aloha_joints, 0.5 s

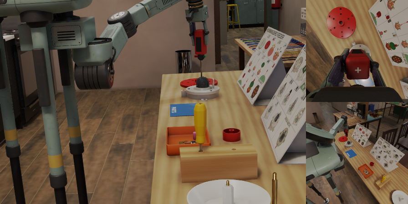R joints -85 108 75 57 88 102 145, 608 541 1038, 12 15 -98, 87 -49 3, 41. Torso joints 603. Base. Camera 490 -1420 1291, -5 96 -26, 100 4 -6
[-1.482, 1.879, 1.305, 0.996, 1.538, 1.785, 2.524, 0.35, 0.603, 0.000, 0.000, 0.000]

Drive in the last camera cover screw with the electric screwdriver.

[-1.403, 1.863, 1.339, 0.924, 1.567, 1.749, 2.542, 0.25, 0.603, 0.000, 0.000, 0.000]
